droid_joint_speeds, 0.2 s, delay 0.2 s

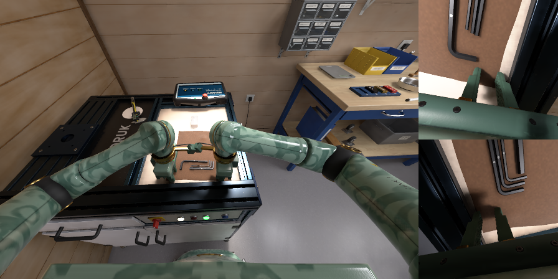R joints 66 21 -77 110 107 -124 38, 382 -45 914, 0 1 -100, 100 -4 0, 23. L joints 50 32 -58 118 111 -140 32, 383 135 913, 0 0 -100, -100 2 0, 26. Torso joints 354. Base. Head 0 49. Camera 139 0 1387, 66 0 -75, 0 -100 0

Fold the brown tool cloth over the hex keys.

[-0.02, 0.00, 0.00, -0.02, -0.03, 0.01, -0.03, 0.76, -0.02, 0.00, 0.00, 0.00, -0.02, 0.01, -0.01, 0.76, 0.000, 0.000, 0.000, 0.00, 0.00, 0.00]
